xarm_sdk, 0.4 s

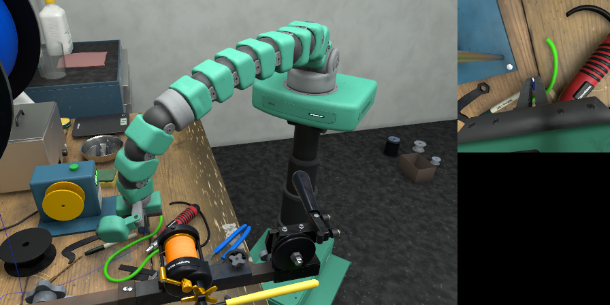R 698 -186 9, -15 -14 -98, -69 72 1, 7. Camera 1239 422 736, -72 -45 -53, -53 85 0
arm.set_servo_cartesian([698.1, -186.5, 9.3, 179.5, -11.9, -136.0])
arm.set_gripper_position(55)

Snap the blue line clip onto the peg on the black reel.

arm.set_servo_cartesian([700.0, -184.1, 51.0, 179.7, -9.6, -136.0])
arm.set_gripper_position(1)
